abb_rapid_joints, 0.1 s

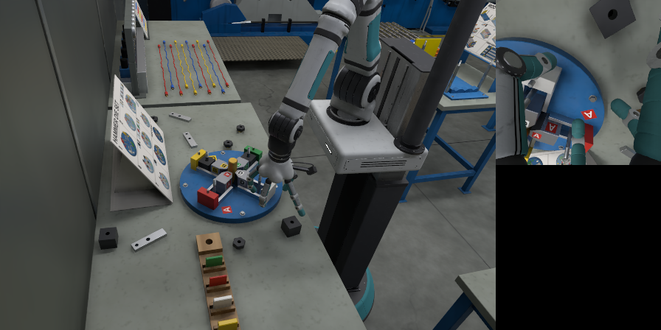R joints -38 15 134 -9 34 28, 351 204 115, 0 -11 -99, 95 31 -3, 85, tips 0 -50 147, 112 -36 130, 30 41 147, -30 41 147, -112 -36 130. Torso joints 748. Base. Camera 602 956 835, -17 -76 -62, -98 16 8
MoveAbsJ [-38.3,15.2,134.3,-8.8,34.3,27.9], vmax, fine, tool0;
g_MoveTo 85.2;
Set_thumb [0.0,-50.5,146.9];
Set_index [111.8,-36.5,130.1];
Set_middle [29.6,41.0,146.6];
Set_ring [-29.9,41.0,146.9];
Set_little [-111.5,-36.2,129.5];
Set_torso [747.6];
Set_base [0.0,0.0,0.0];

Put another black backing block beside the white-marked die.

MoveAbsJ [-47.3,17.5,133.6,-11.4,34.0,45.7], vmax, fine, tool0;
g_MoveTo 85.6;
Set_index [113.5,-36.4,128.4];
Set_middle [30.2,40.8,146.5];
Set_ring [-30.0,41.1,146.9];
Set_little [-111.6,-36.2,129.5];
Set_base [0.0,-0.1,0.0];
